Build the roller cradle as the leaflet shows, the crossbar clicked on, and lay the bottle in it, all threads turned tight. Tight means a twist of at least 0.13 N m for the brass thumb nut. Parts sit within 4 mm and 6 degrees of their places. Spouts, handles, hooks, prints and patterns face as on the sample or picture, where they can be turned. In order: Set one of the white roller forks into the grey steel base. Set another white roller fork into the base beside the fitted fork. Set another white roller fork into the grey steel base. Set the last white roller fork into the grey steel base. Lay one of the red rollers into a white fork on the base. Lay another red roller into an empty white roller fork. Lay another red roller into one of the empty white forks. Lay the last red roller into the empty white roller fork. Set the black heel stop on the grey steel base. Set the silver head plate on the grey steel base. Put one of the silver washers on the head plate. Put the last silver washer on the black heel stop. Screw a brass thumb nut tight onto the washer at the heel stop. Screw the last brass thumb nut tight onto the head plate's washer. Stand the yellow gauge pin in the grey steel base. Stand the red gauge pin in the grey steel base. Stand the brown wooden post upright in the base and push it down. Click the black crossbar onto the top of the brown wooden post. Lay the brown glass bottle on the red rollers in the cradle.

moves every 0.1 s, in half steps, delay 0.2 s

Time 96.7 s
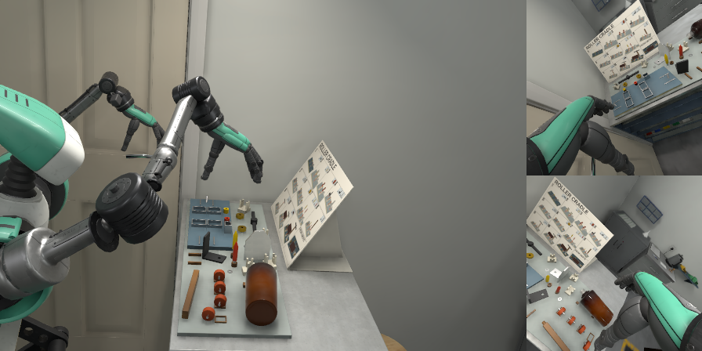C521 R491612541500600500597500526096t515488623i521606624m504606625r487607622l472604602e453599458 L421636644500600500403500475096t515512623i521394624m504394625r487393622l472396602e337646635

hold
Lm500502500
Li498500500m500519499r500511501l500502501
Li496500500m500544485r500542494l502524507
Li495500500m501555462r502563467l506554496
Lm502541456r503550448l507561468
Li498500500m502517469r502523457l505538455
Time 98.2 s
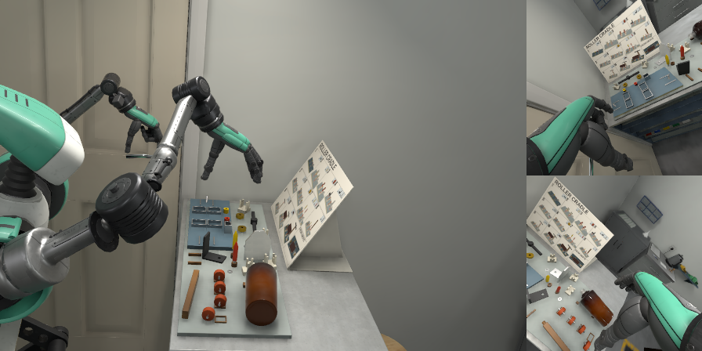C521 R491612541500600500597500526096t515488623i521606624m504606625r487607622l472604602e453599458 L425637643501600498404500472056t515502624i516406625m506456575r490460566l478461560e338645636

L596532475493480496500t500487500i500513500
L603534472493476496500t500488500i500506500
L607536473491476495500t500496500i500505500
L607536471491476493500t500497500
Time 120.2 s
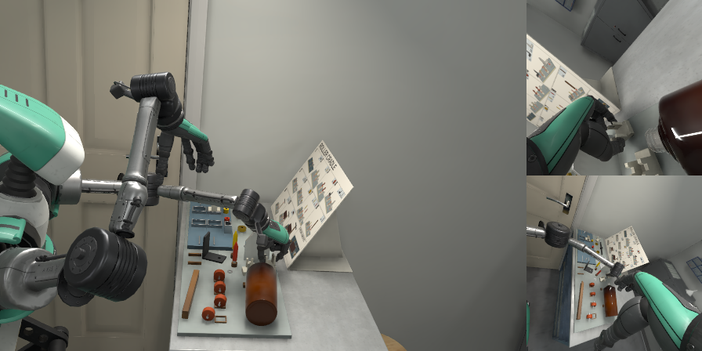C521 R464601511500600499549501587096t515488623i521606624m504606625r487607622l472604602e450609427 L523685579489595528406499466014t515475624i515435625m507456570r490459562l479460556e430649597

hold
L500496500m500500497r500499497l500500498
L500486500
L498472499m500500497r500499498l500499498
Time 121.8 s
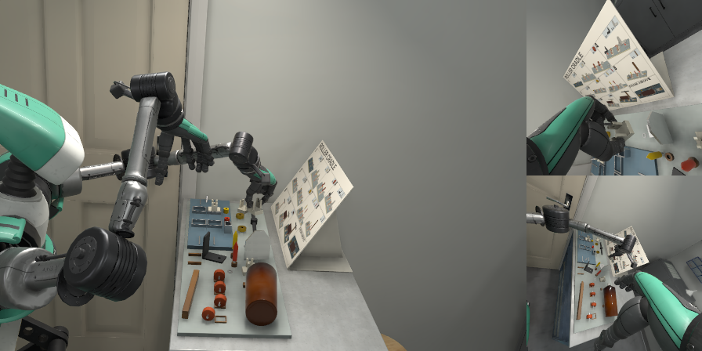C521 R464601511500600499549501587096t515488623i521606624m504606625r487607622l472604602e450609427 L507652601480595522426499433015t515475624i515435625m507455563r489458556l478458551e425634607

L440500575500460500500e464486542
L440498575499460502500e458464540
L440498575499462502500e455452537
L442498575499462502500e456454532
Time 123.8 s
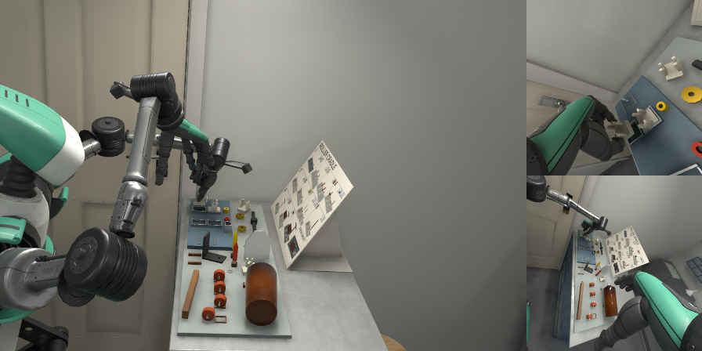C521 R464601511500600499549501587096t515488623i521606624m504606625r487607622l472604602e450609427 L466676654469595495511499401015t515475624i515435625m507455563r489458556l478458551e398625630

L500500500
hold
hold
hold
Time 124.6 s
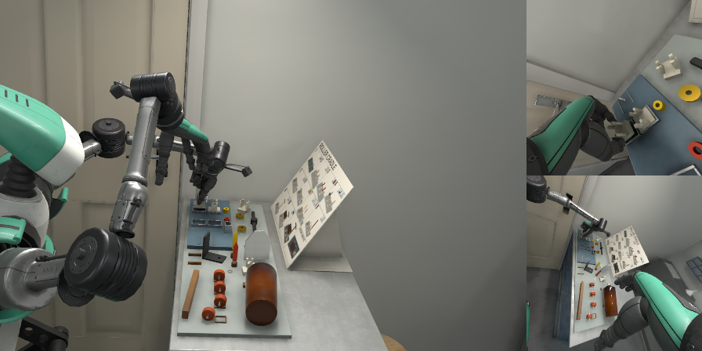C521 R464601511500600499549501587096t515488623i521606624m504606625r487607622l472604602e450609427 L466678654469595495511499401015t515475624i515435625m507455563r489458556l478458551e398626630

L500514500
L500514500
L500512500
L500506500
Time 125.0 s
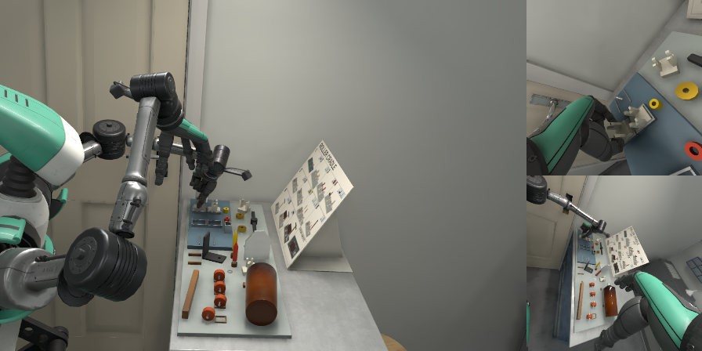C521 R464601511500600499549500587096t515488623i521606624m504606625r487607622l472604602e450609427 L466681654470595495511499401015t515475624i515435625m507455563r489458556l478458551e398627630

hold
hold
Lt501494499i501506499
Lt499500500i500501500
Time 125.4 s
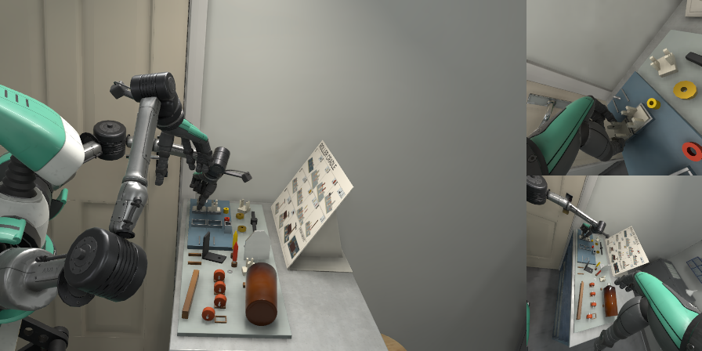C521 R464601511500600499549501587096t515488623i521606624m504606625r487607622l472604602e450609427 L466682654469595495511499401015t515475624i515435625m507455563r489458556l478458551e398628631

Lt500501500i500499500
Lt500502500i500499500
Lt500502500i500498500
Lt500503500i500497500
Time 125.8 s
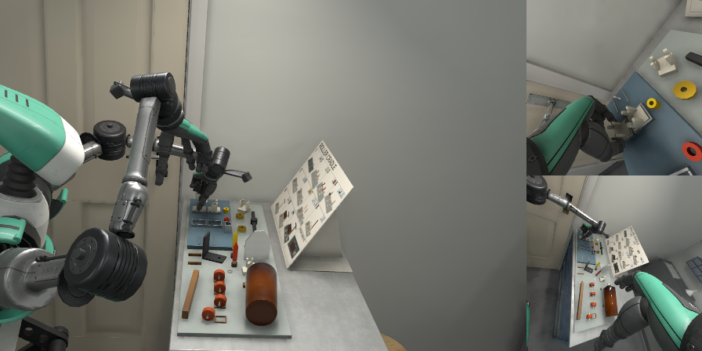C521 R464601511500600499549501587096t515488623i521606624m504606625r487607622l472604602e450609427 L466682654469595495511499401018t515477624i515433625m507455563r489458556l478458551e399628631

Lt500506500i500492500m500501504r500500503l500501503
Lt501504500m500502507r500501504
Lm500501509r501503504l501502506
Lr500501505l501501503
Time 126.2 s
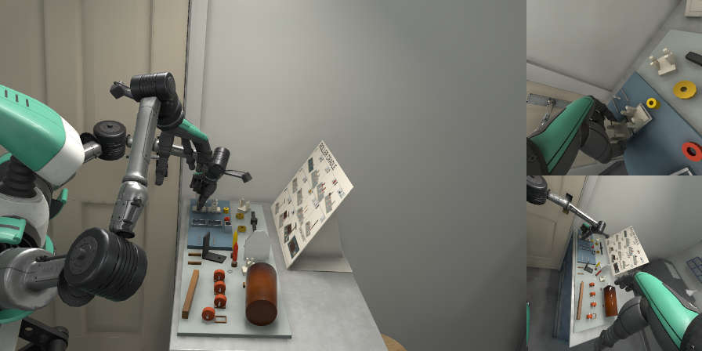C521 R464601511500600499549501587096t515488623i521606624m504606625r487607622l472604602e450609427 L466682654469595495511499401025t515481624i515426625m507457566r490458559l478459553e398628631

Lm499499504r500500504l500500503
Lm499499502r500499503l500500502
Lm500500502r500500502
Lr500500502l501500501
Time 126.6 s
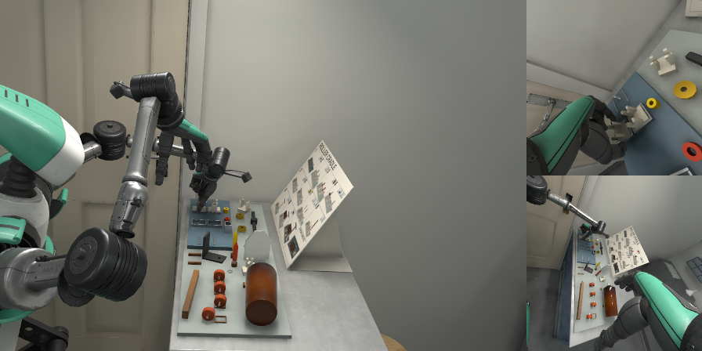C521 R464601511500600499549501587096t515488623i521606624m504606625r487607622l472604602e450609427 L466682654469595495511499401027t515482624i515425625m506456573r490459564l478460558e398628631

L500492500m500500501l501500501
L500482500
L501460498l500501501
L502436492500498500500e502472492
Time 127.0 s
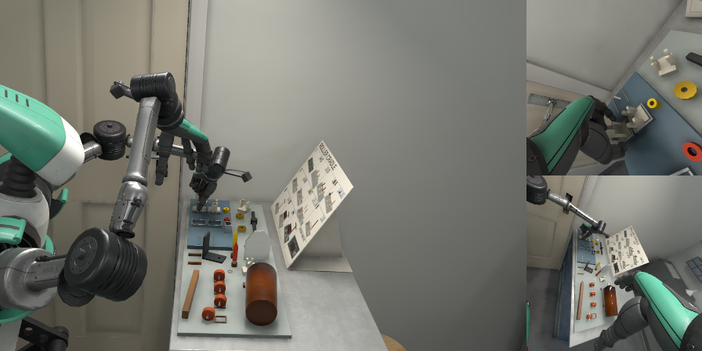C521 R464601511500600499549501587096t515488623i521606624m504606625r487607622l472604602e450609427 L466681654469595495511499401027t515482624i515424625m506457574r490459565l479460559e398627631

L513426475501498498500
L527430447502498494500e521462477
L540452424502498492500e531462469
L550472408501498490500e539466463
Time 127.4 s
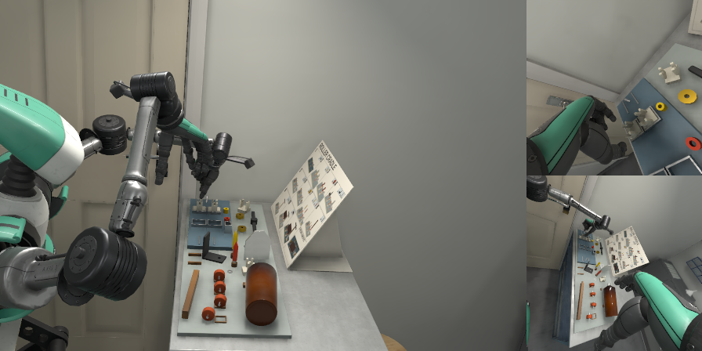C521 R464601511500600499549501587096t515488623i521606624m504606625r487607622l472604602e450609427 L469667648471596495512499401027t515482624i515424625m506457574r490459566l478461560e400621628

L552490402501498490500e540474461
L552496400501498490500e543480458
L552498400501498490500e547476449
L550502400501498490500e548480445
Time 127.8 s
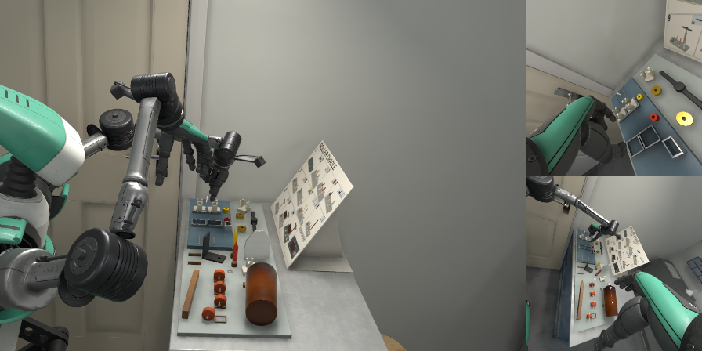C521 R464601511500600499549501587096t515488623i521606624m504606625r487607622l472604602e450609427 L479663628478598496513499401027t515482624i515424625m506457574r490459566l478461560e409615619

L552498400503498488500
L552498400501498488500
L552500400501498490500e547498434
L552498400501498490500e546490421
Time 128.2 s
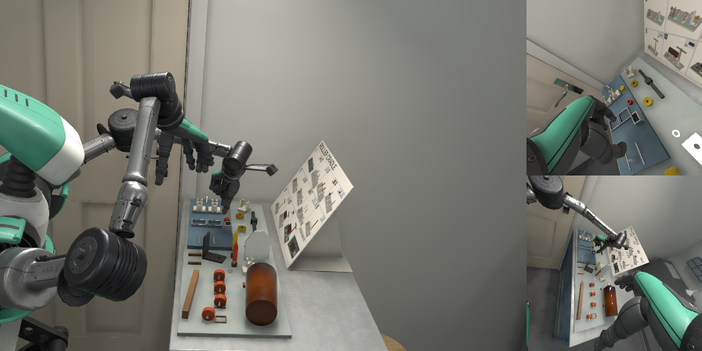C521 R464601511500600499549501587096t515488623i521606624m504606625r487607622l472604602e450609427 L490664607486599497515499401027t515482624i515424625m506457574r490459566l478461560e419613607

L553498398503498488500e545500419
L553496398501498488500e541510418
Re497498497 L549506404501500488500e541518418
L547516411501500490500
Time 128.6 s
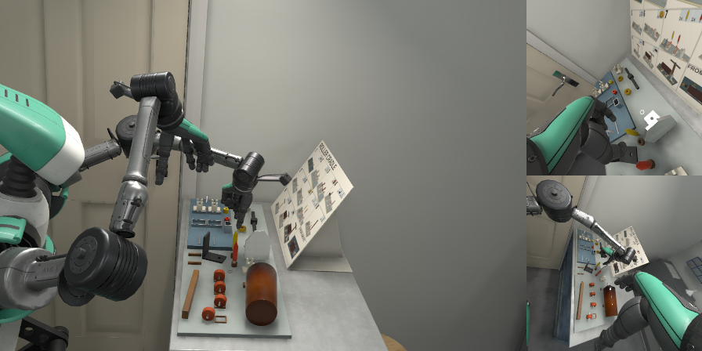C521 R464601511500600499550501587096t515488623i521606624m504606625r487607622l472604602e450609427 L500663586493600498517499401027t515482624i515424625m506457574r490459566l478461560e428613590

L536530429503500490500
L523550452502500494500e523544463
L513552475e516544486
L505542491
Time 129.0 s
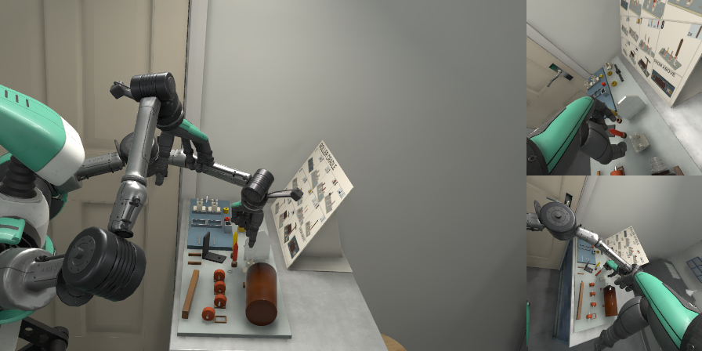C521 R464601511500600499549501587096t515488623i521606624m504606625r487607622l472604602e449609427 L508670570499600499517500401027t515482624i515424625m506457574r490459566l478461560e434620576

L501526498
hold
hold
hold
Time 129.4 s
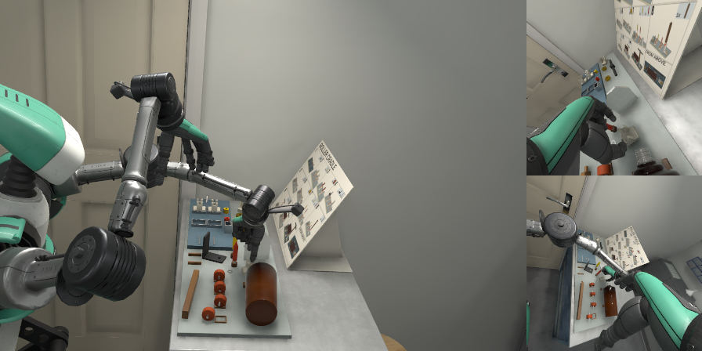C521 R464601511500600499549501587096t515488623i521606624m504606625r487607622l472604602e449609427 L509676569499600499517499401027t515482624i515424625m506457574r490459566l478461560e435624576

hold
hold
L500506500
L500514500501498498500
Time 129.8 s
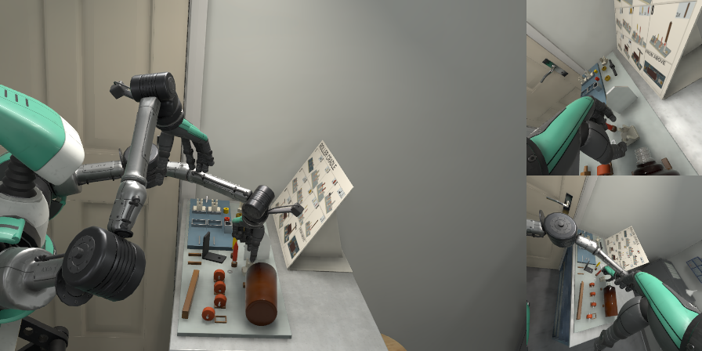C521 R464601511500600499549501587096t515488623i521606624m504606625r487607622l472604602e449609427 L509676569499600499517499401027t515482624i515424625m506457574r490459566l478461560e435624576

L500524500
L499528502
L499524502
L500514500
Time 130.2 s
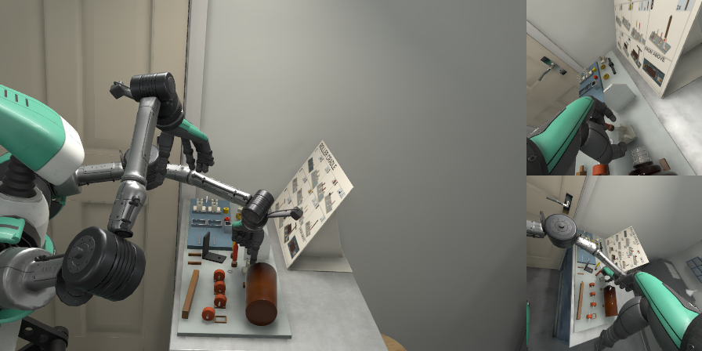C521 R464601511500600499549501587096t515488623i521606624m504606625r487607622l472604602e449609427 L509681569500600499518499402027t515482624i515424625m506457574r490459566l478461560e435626577

L498506499
L498502499
hold
hold
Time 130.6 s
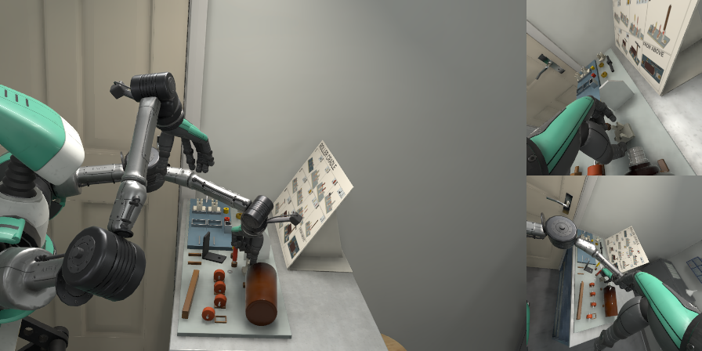C521 R464601511500600499549501587096t515488623i521606624m504606625r487607622l472604602e449609427 L509683569500600499518499402027t515482624i515424625m506457574r490459566l478461560e435627577

Lt500496500i500505500
hold
Lt500496500i500505500
Lt500496500i500505500
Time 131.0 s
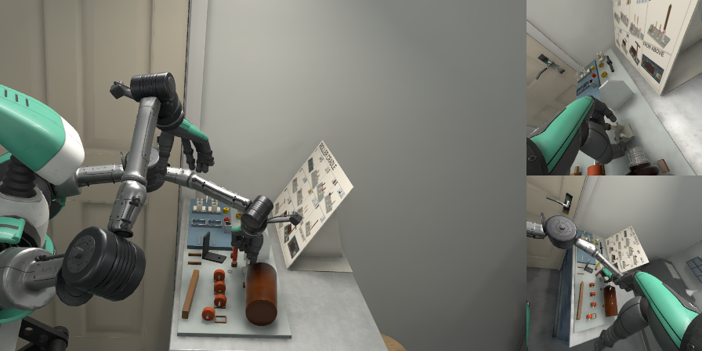C521 R464601511500600499549501587096t515488623i521606624m504606625r487607622l472604602e449609427 L509683569500600499518499402022t515479624i515428626m506457574r490459566l478461560e435627577

Li500505500
Lt500497500i500505500
Lt500497500i500506500
Lt500497500i500506500
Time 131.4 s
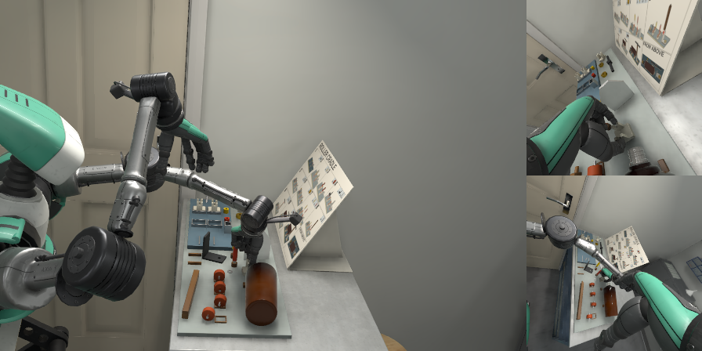C521 R464601511500600499549501587096t515488623i521606624m504606625r487607622l472604602e449609427 L509683569500600499518499402016t516476624i515433626m506457574r490459566l478461560e435627577

Li500504499
Lt500492498i501508497m500500498r500500498l501499498
Lt501487497i502512496m500500497r500500497
Lm500500497l501499497
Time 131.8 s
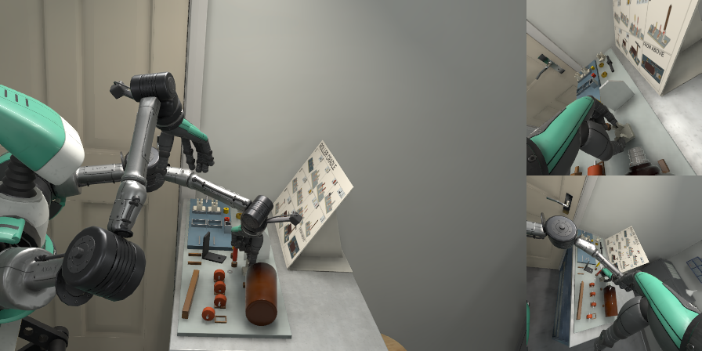C521 R464601511500600499549501587096t515488623i521606624m504606625r487607622l472604602e449609427 L509683569500600499518499402015t515475624i515435626m506456574r490459565l479461559e435627577

Lt501487497i502513496m500500497r500500497
Lm500500497r500500497l500500498
Lm500500497l500500498
Lm500500497r500500497l500500498
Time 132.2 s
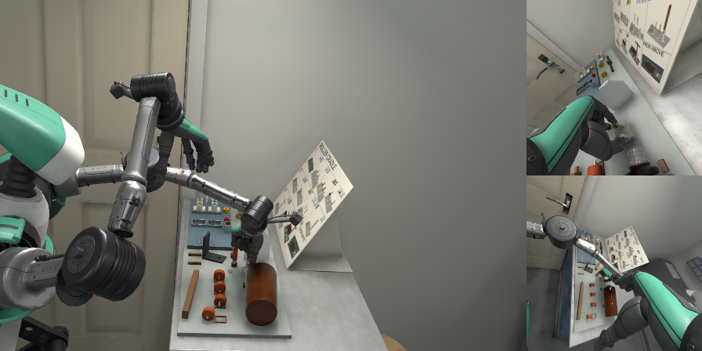C521 R464601511500600499549501587096t515488623i521606624m504606625r487607622l472604602e449609427 L509683569500600499518499402014t516475624i516436625m506456570r490459561l479460556e435627577

hold
L500494500m500500497r500499497l500499498
L500482500
L500462500t501487497m500500497r500499498l500499498
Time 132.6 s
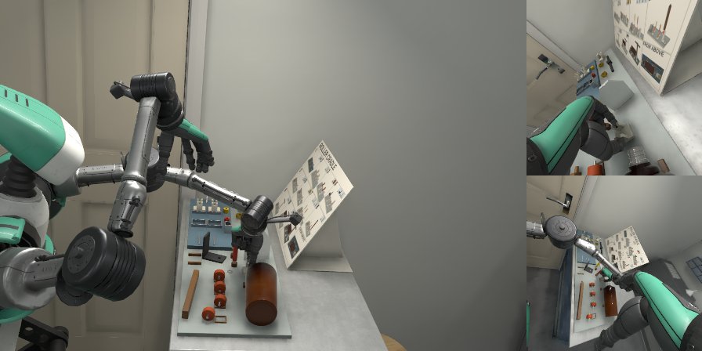C521 R464601511500600499549501587096t515488623i521606624m504606625r487607622l472604602e449609427 L509682569500600499518499402014t516475624i516436625m506456567r490459559l478460554e435627577

L498438501
L493418509
L489408518m500499498r500499499l500499499
L482412535e480450526
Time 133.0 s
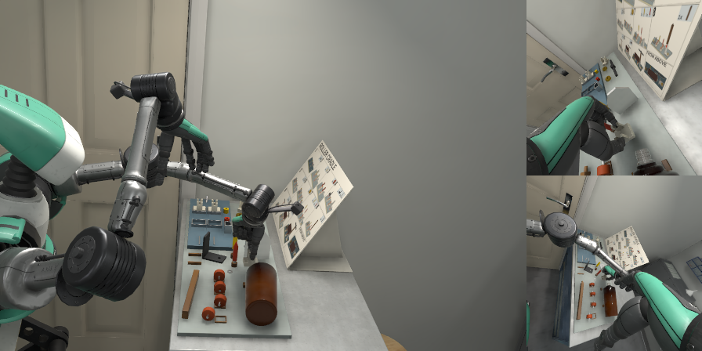C521 R464601511500600499549501587096t515488623i521606624m504606625r487607622l472604602e449609427 L508671570500600499518499402014t516475624i516436625m506456564r490458557l478459552e434622577

L473424555500502500500e470448548
L463446575
L455470589499502502500e454464583
L450488598499502502500e443466586
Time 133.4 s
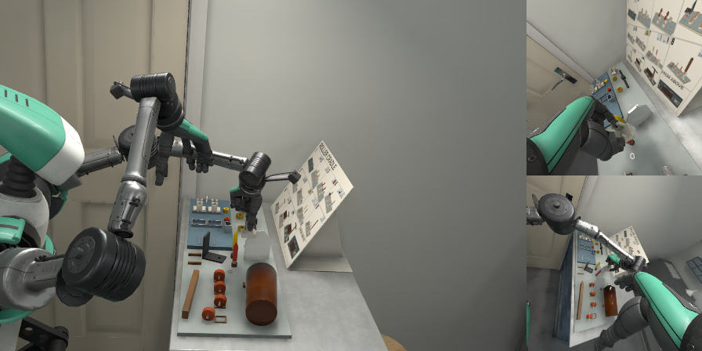C521 R464601511500600499549501587096t515488623i521606624m504606625r487607622l472604602e449609427 L504655580500600499516499401014t516475624i516436625m506455562r490458556l478458551e429612587

L450496598500504500500e442476584
L450500598e441488579
L450500598499502502500e441496573
L451500596499502502500e440500567
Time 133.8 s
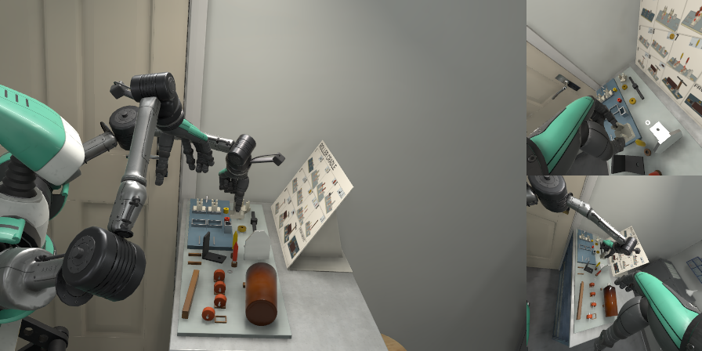C521 R464602511500600499550501587096t515488623i521606624m504606625r487607622l472604602e449609427 L494654601501600499514499401014t516475624i516436625m506455562r490458556l478458551e417607605

L451504594500504500500e439504562
L454518585e446510554
L461530572502502501500
L473546555501502502500
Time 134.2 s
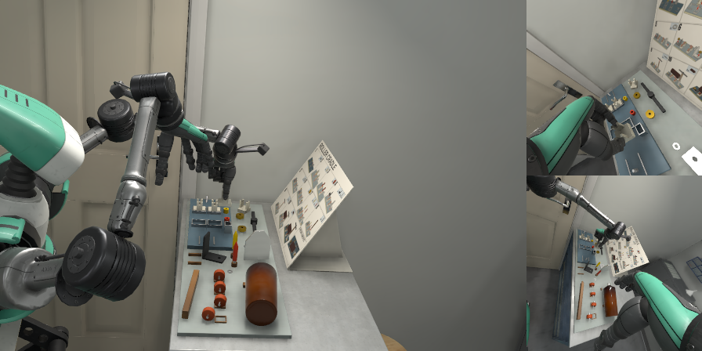C521 R464601511500600499549501587096t515488623i521606624m504606625r487607622l472604602e449609427 L484655621501600499512499401014t516475624i516436625m506455562r490458556l478458551e405608618

L484554537
L490558522
L493554511
L495546505
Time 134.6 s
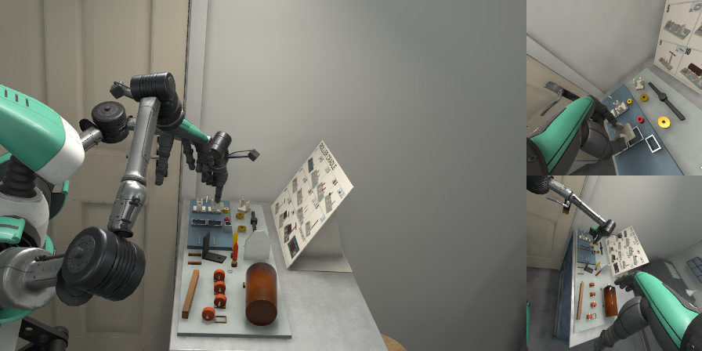C521 R464601511500600499550501587096t515488623i521606624m504606625r487607622l472604602e449609427 L480666630500600499511499401014t516475624i516436625m506455562r490458556l478458551e401613625

L498536501
L500522500
L501508498
Li501512497r499499500
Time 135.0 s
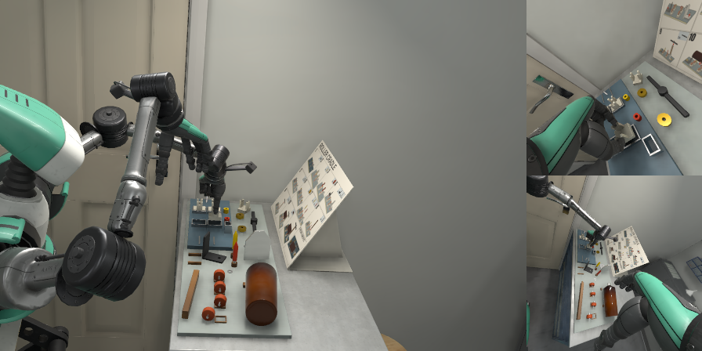C521 R464601511500600499549501587096t515488623i521606624m504606625r487607622l472604602e449609427 L480674630500600499511499401014t516475624i516436625m506455562r490458556l478458551e401616626

hold
hold
hold
L500506500
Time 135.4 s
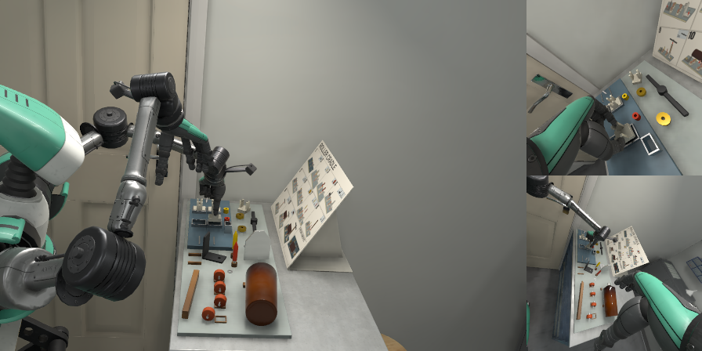C521 R464601511500600499549501587096t515488623i521606624m504606625r487607622l472604602e449609427 L480674630500600499511499401014t516474624i515436626m506455562r490457556l478458551e401616626

L500512500
L500516500
L500514500498500499500
L500514500
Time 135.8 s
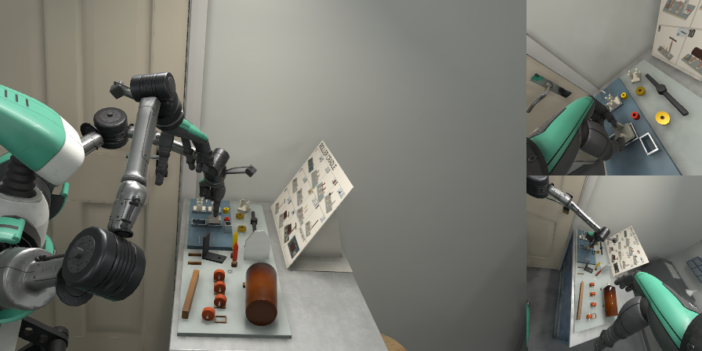C521 R464601511500600499549501587096t515488623i521606624m504606625r487607622l472604602e449609427 L480677630500600499511499401014t516474624i515436626m506455562r490457556l478458551e401617626

L500514500
hold
L498502499
hold
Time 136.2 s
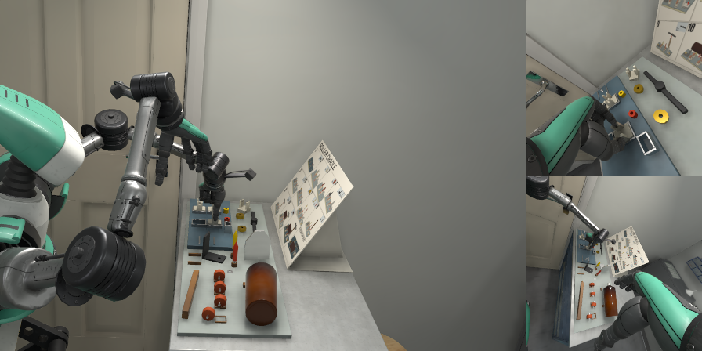C521 R464601511500600499549501587096t515488623i521606624m504606625r487607622l472604602e449609427 L480679630500600499511499401014t515474624i515436626m506455562r490457556l478458551e401618626

hold
L500500500t501490498i502510498
Lt500497499i500503499
Lt500501500i500499500
